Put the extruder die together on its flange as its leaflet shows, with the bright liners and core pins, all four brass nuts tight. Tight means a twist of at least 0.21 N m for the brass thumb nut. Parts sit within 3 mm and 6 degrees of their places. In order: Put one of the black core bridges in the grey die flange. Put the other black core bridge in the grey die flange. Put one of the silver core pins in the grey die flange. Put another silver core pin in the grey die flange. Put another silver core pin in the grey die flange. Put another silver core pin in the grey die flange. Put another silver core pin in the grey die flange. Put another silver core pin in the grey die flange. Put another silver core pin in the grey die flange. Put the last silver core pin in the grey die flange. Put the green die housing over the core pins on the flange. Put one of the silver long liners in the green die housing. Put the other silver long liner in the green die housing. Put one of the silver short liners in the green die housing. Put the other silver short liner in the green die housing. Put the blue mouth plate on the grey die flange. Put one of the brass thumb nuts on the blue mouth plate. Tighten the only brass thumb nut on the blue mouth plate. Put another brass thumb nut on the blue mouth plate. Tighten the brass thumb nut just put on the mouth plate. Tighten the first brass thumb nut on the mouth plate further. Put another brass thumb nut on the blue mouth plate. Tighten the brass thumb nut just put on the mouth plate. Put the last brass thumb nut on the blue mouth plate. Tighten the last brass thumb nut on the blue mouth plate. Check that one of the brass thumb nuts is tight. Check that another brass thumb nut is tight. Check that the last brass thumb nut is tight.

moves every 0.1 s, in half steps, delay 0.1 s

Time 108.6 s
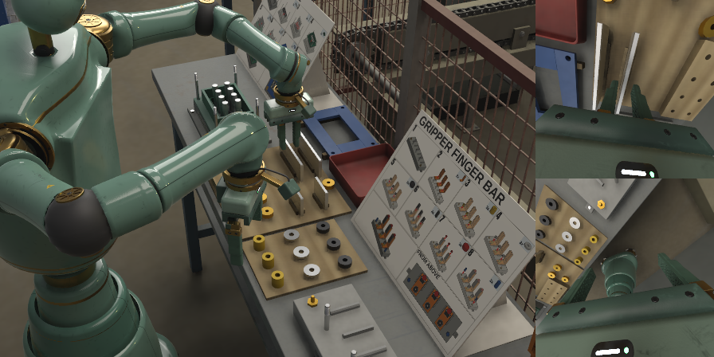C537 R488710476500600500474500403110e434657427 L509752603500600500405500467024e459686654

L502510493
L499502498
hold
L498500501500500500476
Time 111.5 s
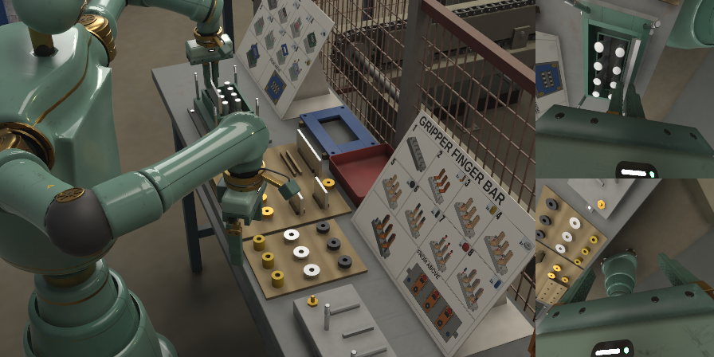C537 R488710476500600500474500403110e434657427 L460732648498600505406500467008e400679685

hold
hold
L500498500
hold
hold
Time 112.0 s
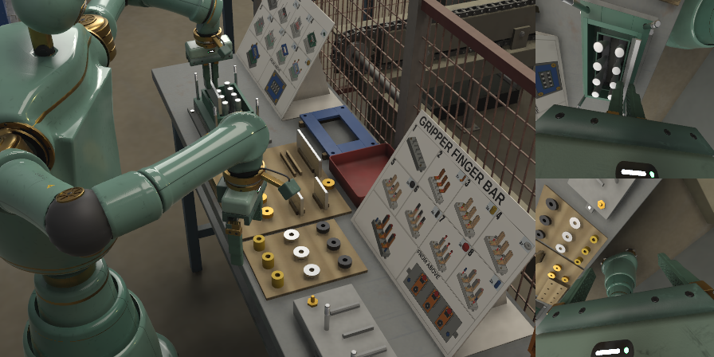C537 R488710476500600500474500403110e434657427 L460733648498600505406500467008e400679685

hold
L500498500
L500504500
L499508498503500501500
L499508498
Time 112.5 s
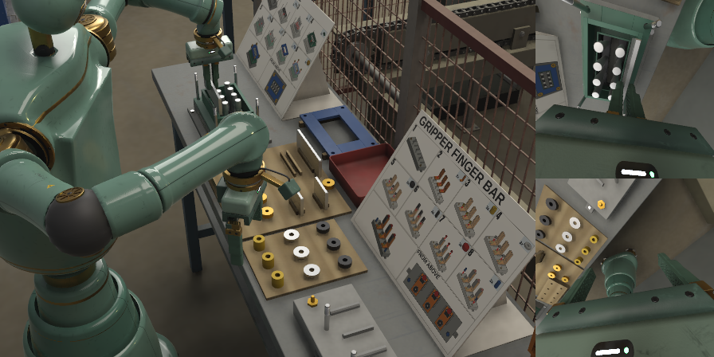C537 R488710476500600500474500403110e434657427 L460733648498600505406500467008e400679685

L500504496
L502500493
L500500496497500499500
L500502500493500498500
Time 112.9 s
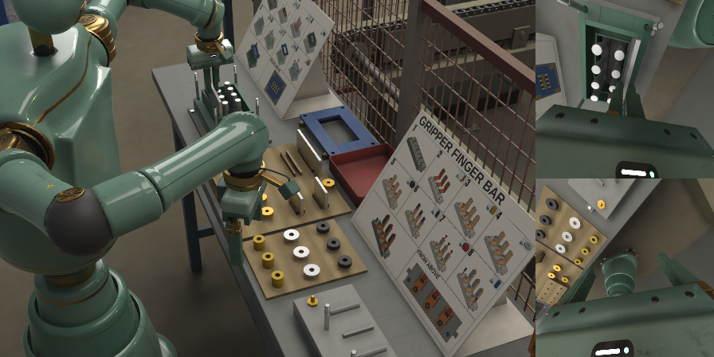C537 R488710476500600500474500403110e434657427 L460735647498600506406500467008e401679685

L498506501490500497500
L498506501
L497508499
L497508499
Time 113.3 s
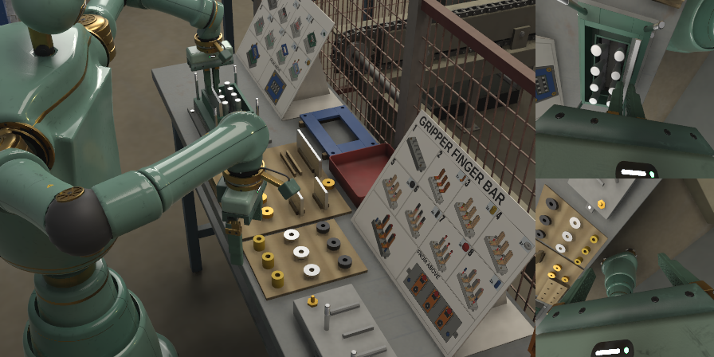C537 R488710476500600500474500403110e434657427 L460737647499600501406499467008e399679685

L497508499
L497508499
L498508501
L498512501
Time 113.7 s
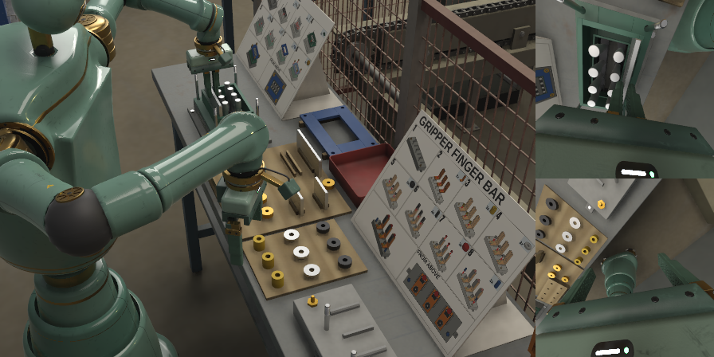C537 R488710476500600500474500403110e434657427 L460739647499600501406500467008e399679685

L500498500500500500500
hold
hold
hold
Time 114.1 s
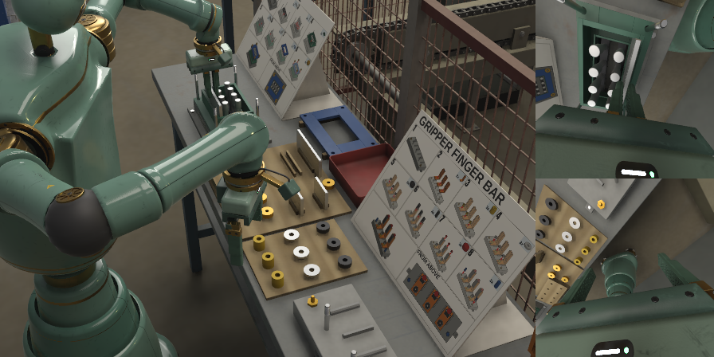C537 R488710476500600500474500403110e434657427 L460739647500600501406501467008e398679685

hold
hold
L498486501501500504500
L498474501504500505500
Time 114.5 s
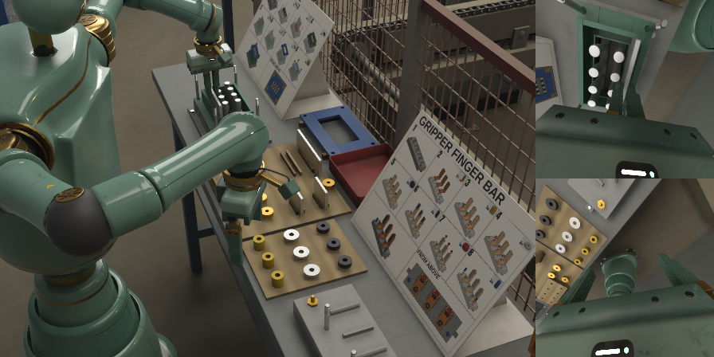C537 R488710476500600500474500403110e434657427 L460739647500600501406500467008e398679685

L500470500505498502500
L500472500505500502500
L499480503
L498488501503500501500
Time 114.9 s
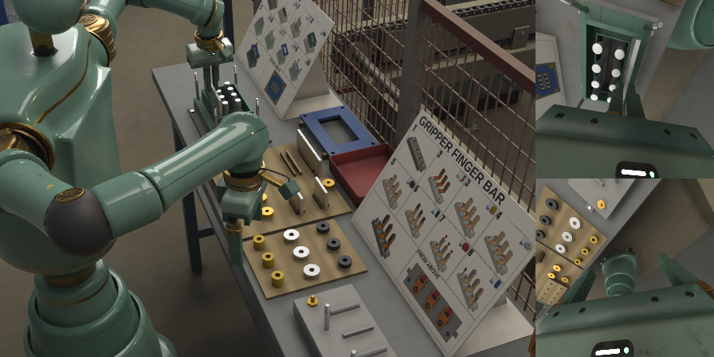C537 R488710476500600500474500403110e434657427 L460734647497600504406499467008e401679685

hold
L499494498
hold
L500496500
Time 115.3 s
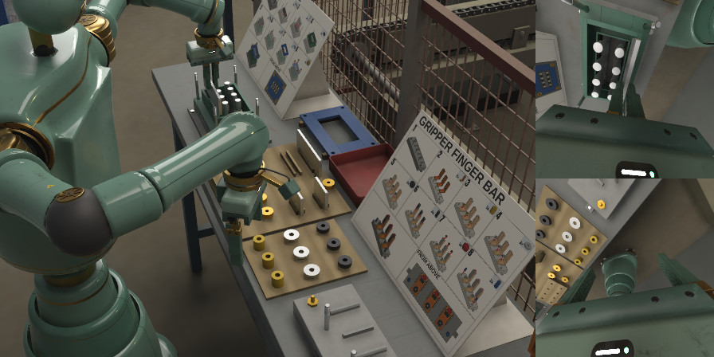C537 R488710476500600500474500403110e434657427 L460733647497600505406499467008e401678685

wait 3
L498500501
L498506501
L498508501
L499506498499500498500
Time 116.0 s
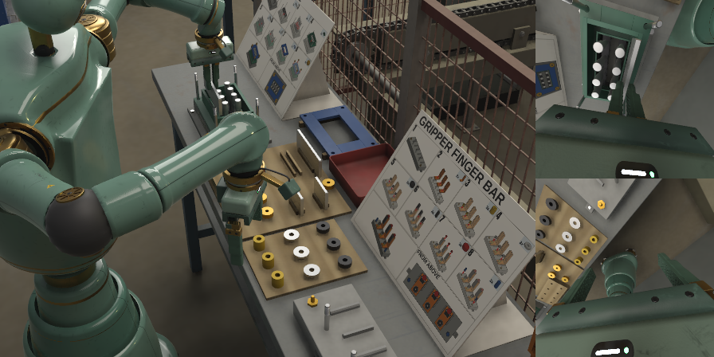C537 R488710476500600500474500403110e434657427 L460734648497600505406499467008e401679685

L500502496
L500500494
L499502498495500498500
L498506501492500497500
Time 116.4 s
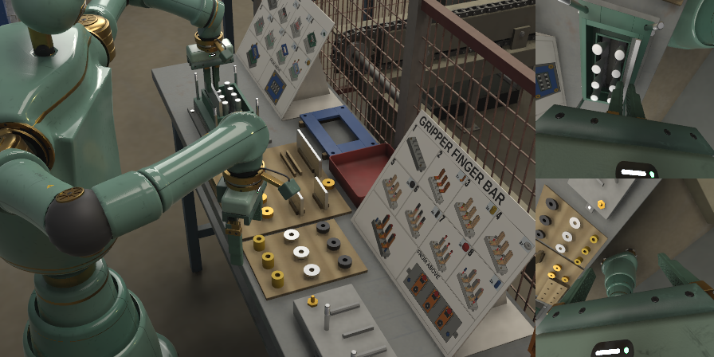C537 R488710476500600500474500403110e434657427 L460735647498600505406499467008e401679685

L497506503492500497500
L495506504
L496506501
L496508501
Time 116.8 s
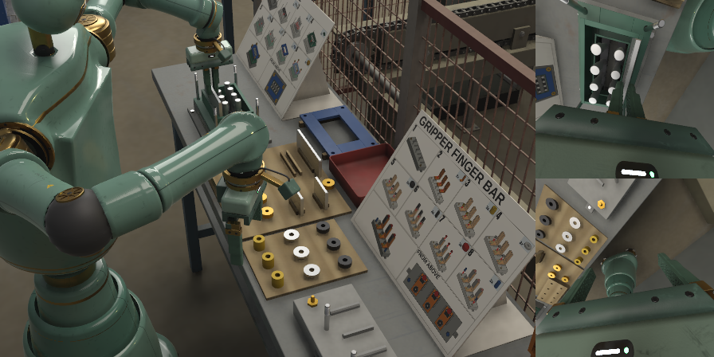C537 R488710476500600500474500403110e434657427 L460737648499600500406500467008e398679685

L496508501
L498508501
L498508501
L498508501
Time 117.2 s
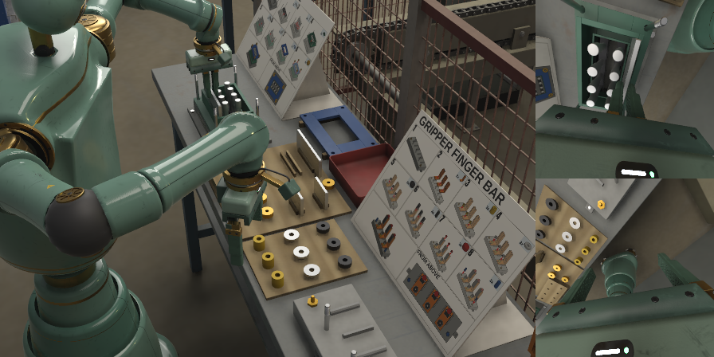C537 R488710476500600500474500403110e434657427 L460740648499600500406500467008e398679685

L498508501
L498508501
L498508501
L498508501
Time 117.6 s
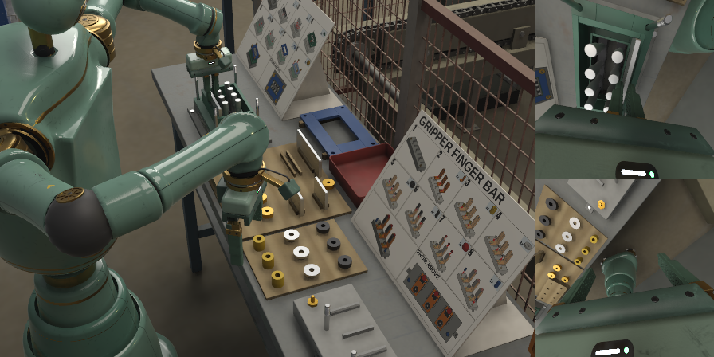C537 R488710476500600500474500403110e434657427 L460742648499600500406500467008e398679685

L498508501
L498506501
hold
hold
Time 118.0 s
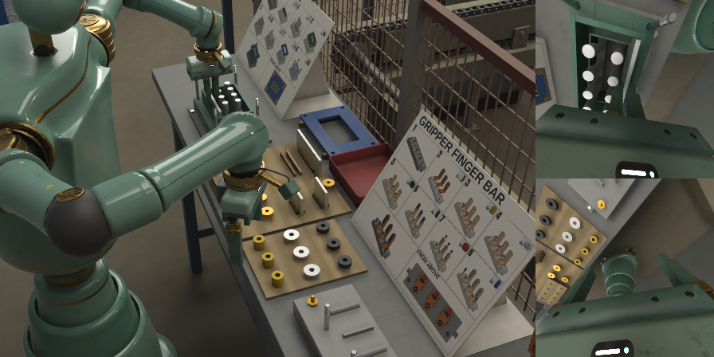C537 R488710476500600500474500403110e434657427 L460744648500600500406500467008e398679685

L500496500500500500500
hold
hold
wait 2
L498500501500500500515
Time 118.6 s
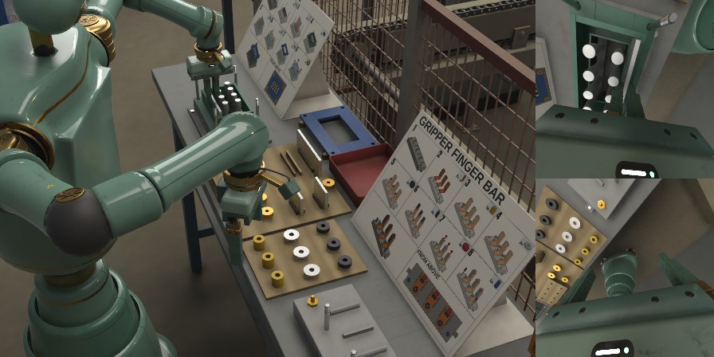C537 R488710476500600500474500403110e434657427 L460744648500600500406500467008e398679685

L498500501500500500504
L498492501
L500478500
L507464491
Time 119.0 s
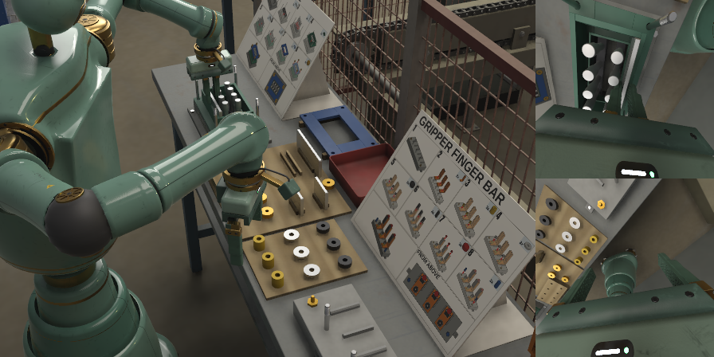C537 R488710476500600500474500403110e434657427 L459743648500600500406500467012e398679685

L521454472
L541456452501500502512
L558472434
L572488426
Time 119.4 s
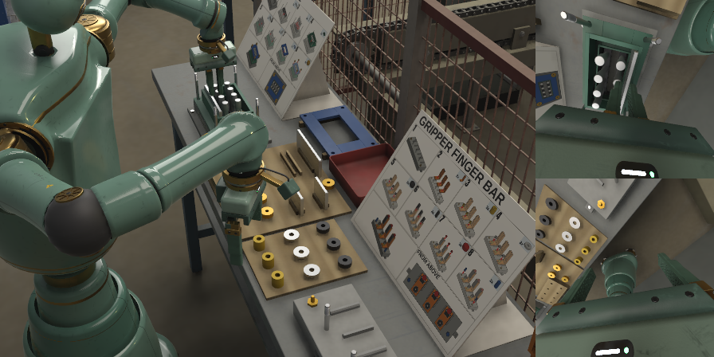C537 R488710476500600500474500403110e434657427 L464735642499600500406500467024e405678684

L578494426
L582496429
L585498436499502498500e599492452
L589500441
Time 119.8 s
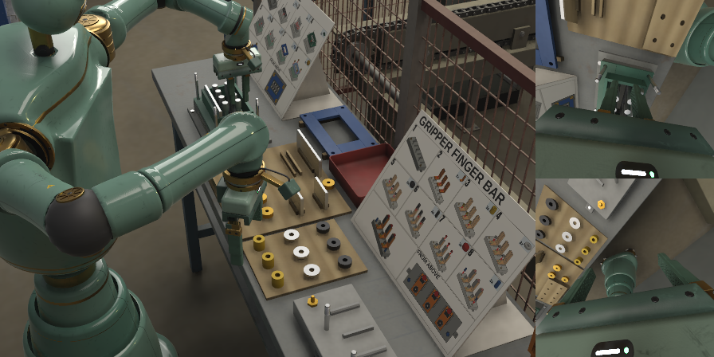C537 R488710476500600500474500403110e434657427 L481733627498600501406499467024e430678678

L593502446
L597508451
L597514457
L596526464499500496500
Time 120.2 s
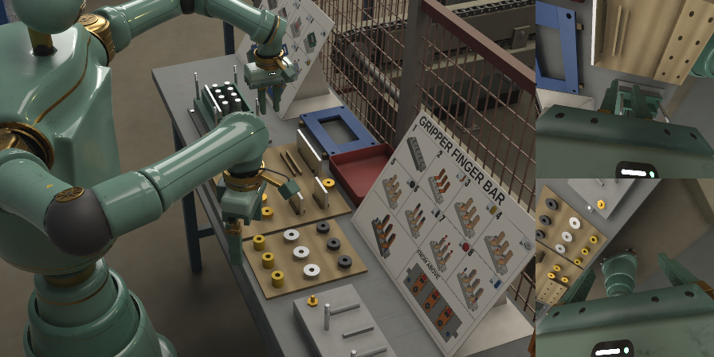C537 R488710476500600500474500403110e434657427 L500734616498600501405499468024e449677666

L590542471
L570550481
L539552491
L514542499
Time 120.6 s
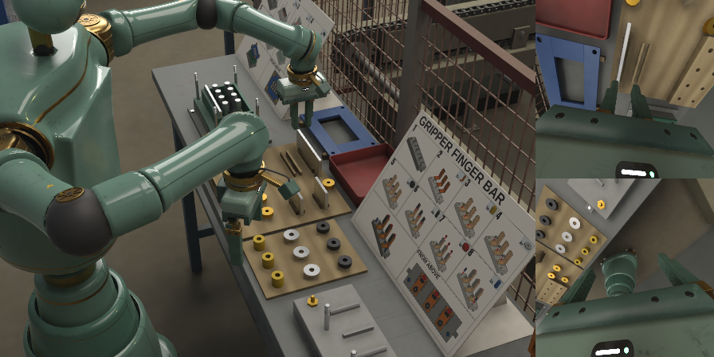C537 R488710476500600500474500403110e434657427 L518742609498600500405498468024e461682652

L503522503
L501506502
L501502502
hold
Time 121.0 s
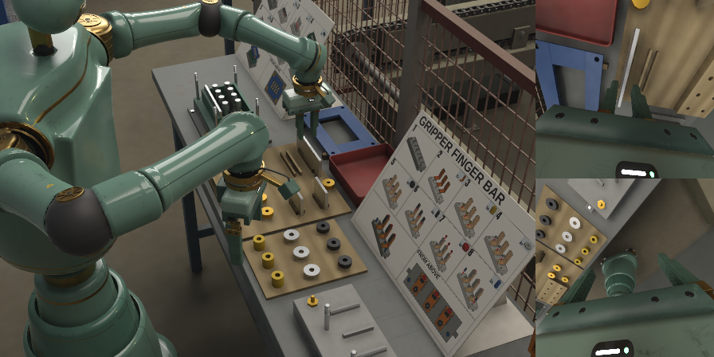C537 R488710476500600500474500403110e434657427 L520748609499600500405499467024e461685651

hold
L498500501
hold
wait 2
L502512493
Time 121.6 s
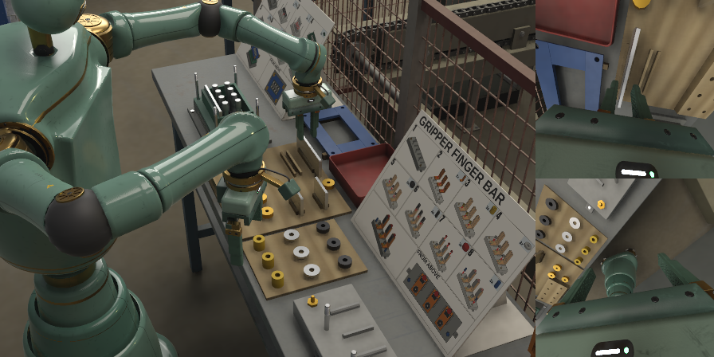C537 R488710476500600500474500403110e434657427 L520748609500600500405500467024e461685651

L503526486
L504528483500498500500
L504520488
L502512493
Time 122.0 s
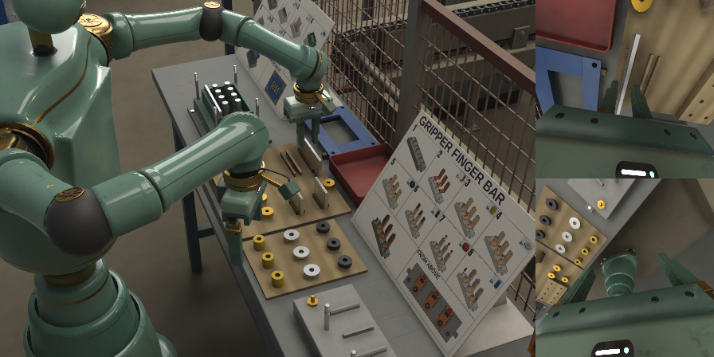C537 R488710476500600500474500403110e434657427 L521752607499600500406499467024e463687649

hold
hold
L498498501499500498476
hold
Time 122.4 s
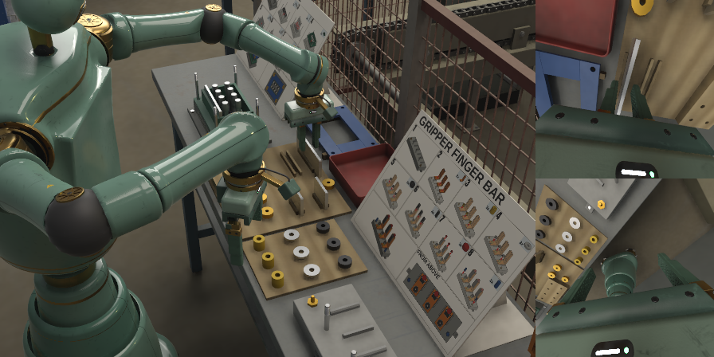C537 R488710476500600500474500403110e434657427 L521754606500600500406500467024e463688648

hold
hold
L499496498
L500482500
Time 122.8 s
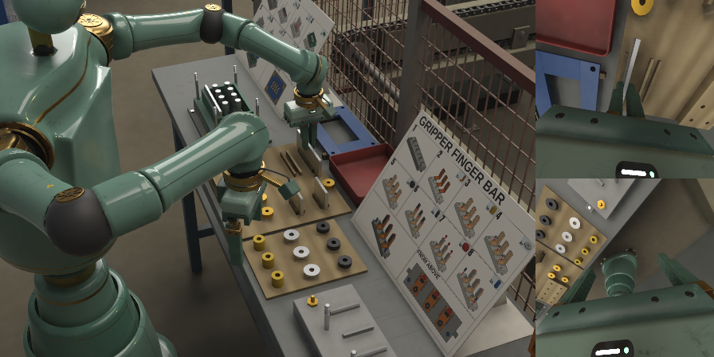C537 R488710476500600500474500403110e434657427 L521754606500600500406500467008e463688648

L498460501
L495430504
L488406509
L481396518
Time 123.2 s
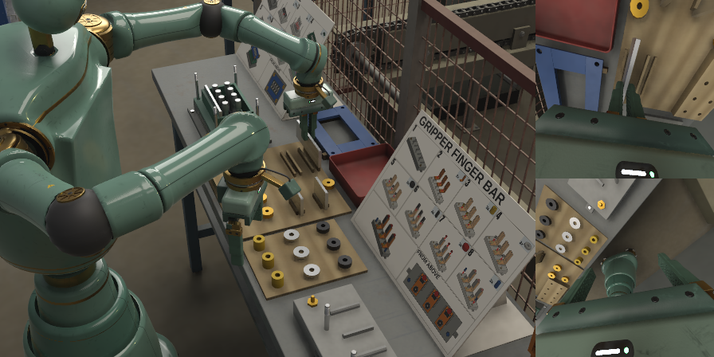C537 R488710476500600500474500403110e434657427 L521744606500600500406500467008e462685649

L472402528503500501500
L459412544
L449426555
L438442567501500502500
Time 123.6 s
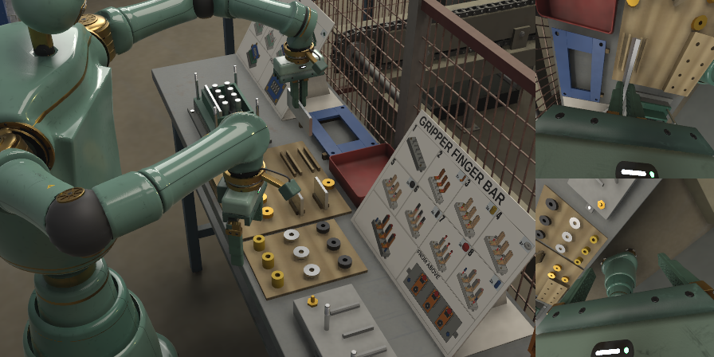C537 R488711476500600500474500403110e434657427 L514725613500600501406500467008e458675656

L432460574
L428476580503500501500
L428488580503500501500
L426496581503500503500
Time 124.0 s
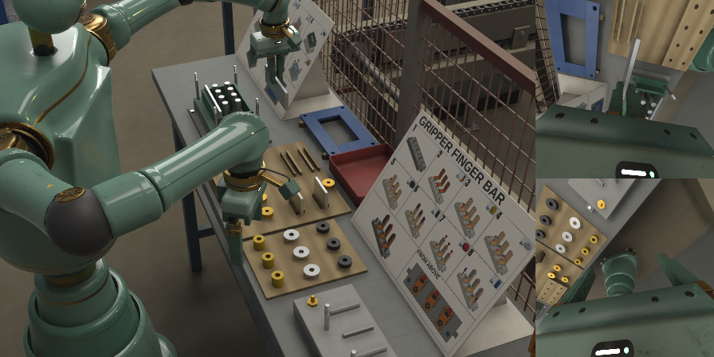C537 R488710476500600500474500403110e434657427 L500718629500600502406501467008e444672669

L428500578
L428506580503500501500
L429512577503500501500
L440532565
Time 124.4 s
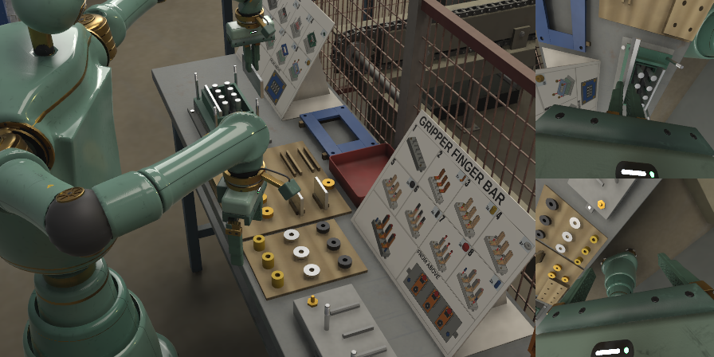C537 R488710476500600500474500403110e434657427 L485719646499600503406501467008e426674679

L456550547503500501500
L478554526
L491546510
L498526501
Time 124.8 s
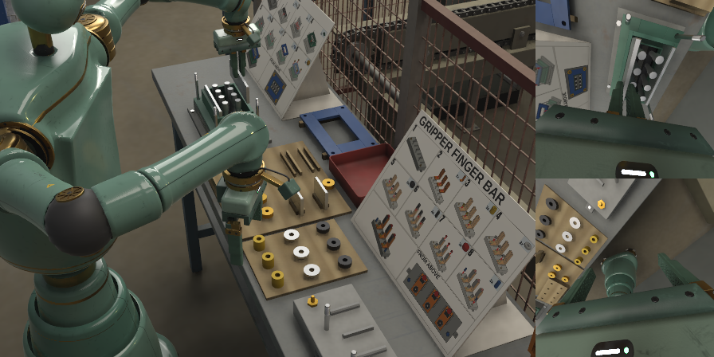C537 R488710476500600500474500403110e434657427 L478730654499600505406500467008e413677683

L497508499
hold
L498498501
hold
